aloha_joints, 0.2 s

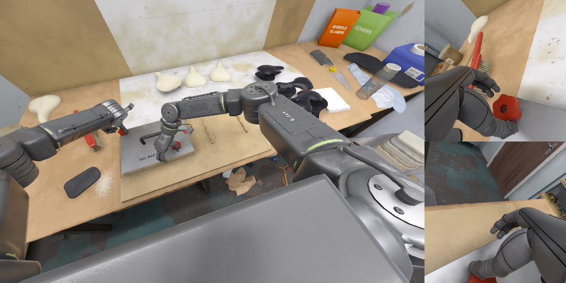R joints 75 11 -102 73 118 -58 -76, 442 68 82, -1 -1 -100, -58 82 0, 54, tips 24 4 104, 20 70 106, 5 70 106, -8 34 55, -18 33 50. L joints 80 31 -107 68 50 -72 107, 639 276 83, 1 0 -100, -59 -81 -1, 52, tips 18 -5 105, 20 -70 105, 5 -70 105, -8 -33 56, -18 -33 50. Torso joints 730. Camera 121 -23 635, 50 -16 -85, -31 -95 0
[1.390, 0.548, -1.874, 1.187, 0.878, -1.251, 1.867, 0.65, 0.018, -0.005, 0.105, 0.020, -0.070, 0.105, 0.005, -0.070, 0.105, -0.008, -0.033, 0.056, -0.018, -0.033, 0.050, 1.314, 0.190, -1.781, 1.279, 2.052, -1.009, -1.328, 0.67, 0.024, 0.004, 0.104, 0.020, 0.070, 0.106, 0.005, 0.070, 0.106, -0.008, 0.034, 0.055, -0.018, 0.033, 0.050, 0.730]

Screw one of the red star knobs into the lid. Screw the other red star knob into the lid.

[1.419, 0.593, -1.867, 1.274, 0.880, -1.293, 1.873, 0.67, 0.008, -0.003, 0.104, 0.020, -0.070, 0.105, 0.005, -0.069, 0.105, -0.008, -0.033, 0.056, -0.017, -0.032, 0.050, 1.332, 0.175, -1.759, 1.258, 2.065, -1.038, -1.329, 0.55, 0.017, 0.013, 0.104, 0.020, 0.070, 0.106, 0.005, 0.070, 0.106, -0.009, 0.034, 0.055, -0.018, 0.033, 0.049, 0.730]
